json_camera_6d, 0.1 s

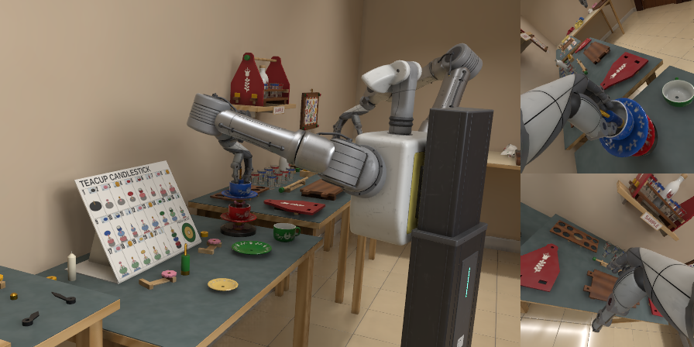R 353 -140 2125, -5 98 18, -76 -15 63, 104, tips 9 -10 133, 25 112 135, 7 113 135, -11 113 131. L -69 21 1892, -5 98 17, -58 11 -81, 29, tips 15 -27 134, 26 -73 135, 7 -73 135, -11 -44 69. Base. Camera 570, 5 -98 -19
{"right": {"position": [0.353, -0.140, 2.125], "rotation": [-0.646, 0.107, -0.756, -0.762, -0.155, 0.629], "gripper": 0.104, "thumb": [0.009, -0.010, 0.133], "index": [0.025, 0.112, 0.135], "middle": [0.007, 0.113, 0.135], "ring": [-0.011, 0.113, 0.131]}, "left": {"position": [-0.069, 0.021, 1.892], "rotation": [0.813, 0.145, -0.563, -0.579, 0.111, -0.808], "gripper": 0.029, "thumb": [0.015, -0.027, 0.134], "index": [0.026, -0.073, 0.135], "middle": [0.007, -0.073, 0.135], "ring": [-0.011, -0.044, 0.069]}, "base": [0.000, 0.000, 0.000]}

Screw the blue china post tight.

{"right": {"position": [0.353, -0.140, 2.126], "rotation": [-0.646, 0.109, -0.756, -0.762, -0.156, 0.629], "gripper": 0.104, "thumb": [0.009, -0.010, 0.133], "index": [0.025, 0.112, 0.135], "middle": [0.007, 0.113, 0.135], "ring": [-0.011, 0.113, 0.131]}, "left": {"position": [-0.070, 0.021, 1.892], "rotation": [0.969, 0.091, -0.229, -0.241, 0.167, -0.956], "gripper": 0.029, "thumb": [0.015, -0.028, 0.135], "index": [0.026, -0.072, 0.135], "middle": [0.007, -0.073, 0.135], "ring": [-0.011, -0.044, 0.070]}, "base": [0.000, 0.000, 0.000]}
